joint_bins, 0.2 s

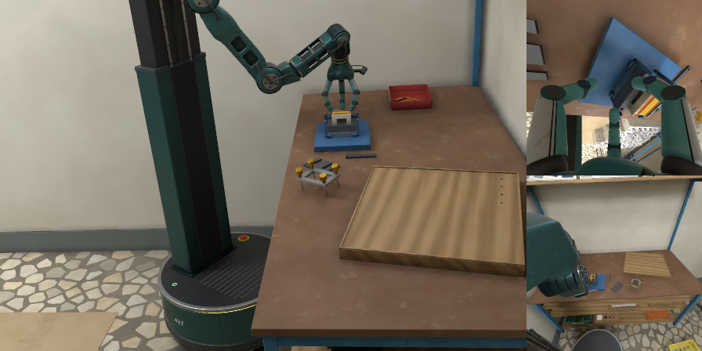R joints -49 26 95 23 -112 118, 358 318 88, 16 -26 -95, 49 -81 31, 60, tips 0 -38 153, 34 19 153, -34 19 153. Torso joints 640. Base. Camera 1498 -1322 774, -62 66 -42, 76 65 -10

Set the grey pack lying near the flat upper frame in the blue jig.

133 133 140 129 121 120 154 128 118 128 135 132 129 121 132 129 128 128 128 128
